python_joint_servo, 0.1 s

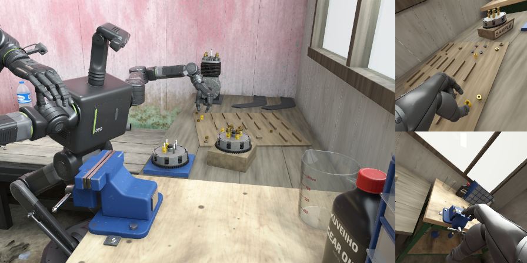R joints 164 90 -76 126 -80 103 -144, 327 -376 304, 35 0 -94, 94 1 35, 96, tips 15 -12 123, 21 106 124, 4 106 125, -13 107 122, -28 104 102. L joints 100 129 -77 111 120 -67 -17, 276 531 64, -1 -24 -97, -100 3 0, 16, tips 15 -25 124, 15 -69 125, 7 -43 74, -10 -40 66, -21 -39 60. Torso joints 126. Base. Camera 1056 -906 541, -46 82 -34, 87 50 2
right.servo_j([2.857, 1.579, -1.322, 2.197, -1.404, 1.792, -2.510])
right.gripper.move(0.096)
right.move_thumb(0.015, -0.012, 0.123)
right.move_index(0.021, 0.106, 0.124)
right.move_middle(0.004, 0.106, 0.125)
right.move_ring(-0.013, 0.107, 0.122)
right.move_little(-0.028, 0.104, 0.102)
left.servo_j([1.751, 2.250, -1.342, 1.942, 2.101, -1.162, -0.303])
left.gripper.move(0.016)
left.move_thumb(0.015, -0.025, 0.124)
left.move_index(0.015, -0.069, 0.125)
left.move_middle(0.007, -0.043, 0.074)
left.move_ring(-0.010, -0.040, 0.066)
left.move_little(-0.021, -0.039, 0.060)
torso.move(0.126)
base.move(0.000, 0.000, 0.000)

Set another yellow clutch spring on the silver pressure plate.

right.servo_j([2.857, 1.578, -1.321, 2.196, -1.404, 1.793, -2.510])
left.servo_j([1.742, 2.267, -1.311, 2.023, 2.000, -1.133, -0.345])
left.move_index(0.015, -0.068, 0.125)
left.move_ring(-0.010, -0.041, 0.066)
